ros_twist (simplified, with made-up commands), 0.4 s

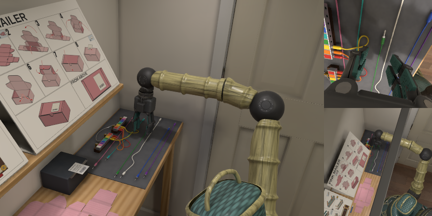R 701 -292 50, -4 12 -99, -94 -35 0, 54. Base. Camera -118 454 763, 60 -64 -48, -70 -71 6

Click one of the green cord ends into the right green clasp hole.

twist: {linear: {x: 0.006, y: -0.027, z: -0.044}, angular: {x: 0.00, y: -0.02, z: 0.26}}
gripper: {position: 0.014}
cmd_vel: {linear: {x: 0.000, y: 0.000}, angular: {z: 0.000}}
